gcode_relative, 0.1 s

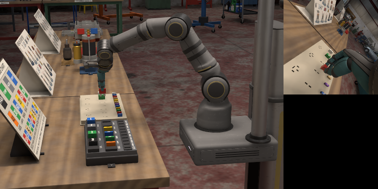R 475 -270 82, 0 0 -100, 0 -100 0, 4, tips 13 30 104, 20 46 106, 5 47 105. Base. Camera 535 1672 628, -11 -95 -29, -99 12 -1

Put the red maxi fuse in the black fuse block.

G91 G1 X0.2 Y24.3 Z0.1 A0.2 B0.2 C-0.3 S0.0
